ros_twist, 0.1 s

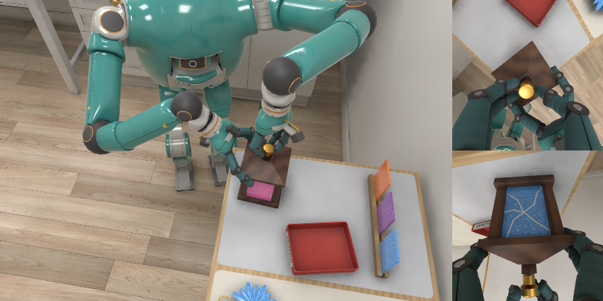R 534 101 905, 29 66 -69, -91 41 0, 110, tips 0 -65 145, 12 60 146, -12 64 147. L 550 127 977, 1 0 -100, 45 -89 1, 27, tips 0 23 146, 12 -22 147, -12 -22 147. Base. Camera 1018 -67 1691, -55 11 -83, 17 98 1

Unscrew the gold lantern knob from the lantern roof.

right_twist: {linear: {x: 0.000, y: 0.000, z: 0.000}, angular: {x: 0.00, y: 0.00, z: 0.00}}
right_gripper: {position: 0.095}
right_thumb: {thumb_x: 0.000, thumb_y: 0.000, thumb_z: 0.000}
right_index: {index_x: 0.000, index_y: 0.000, index_z: 0.000}
right_middle: {middle_x: 0.000, middle_y: 0.000, middle_z: 0.000}
left_twist: {linear: {x: -0.005, y: -0.007, z: 0.000}, angular: {x: 0.02, y: 0.07, z: -2.21}}
left_gripper: {position: 0.027}
left_thumb: {thumb_x: 0.000, thumb_y: 0.000, thumb_z: 0.000}
left_index: {index_x: 0.000, index_y: 0.000, index_z: 0.000}
left_middle: {middle_x: 0.000, middle_y: 0.000, middle_z: 0.000}
cmd_vel: {linear: {x: 0.000, y: 0.000}, angular: {z: 0.00}}
